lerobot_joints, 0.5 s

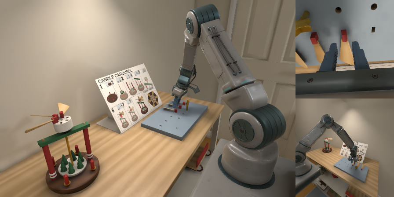R joints 27 39 -23 104 45 36 -81, 478 -356 71, 26 0 -97, 0 100 0, 26. Torso joints 546. Base. Camera 58 556 544, 51 -76 -40, -83 -56 -1
{"j1.pos": 27.1, "j2.pos": 39.3, "j3.pos": -23.2, "j4.pos": 104.3, "j5.pos": 45.1, "j6.pos": 36.2, "j7.pos": -80.7, "grip.pos": 24, "t1.pos": 546.0, "forward.pos": 0.0, "left.pos": 0.0, "turn_left.pos": 0.0}

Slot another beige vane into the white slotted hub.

{"j1.pos": 28.2, "j2.pos": 40.8, "j3.pos": -21.7, "j4.pos": 104.5, "j5.pos": 46.4, "j6.pos": 34.4, "j7.pos": -82.3, "grip.pos": 24, "t1.pos": 545.9, "forward.pos": -0.1, "left.pos": 0.0, "turn_left.pos": 0.0}
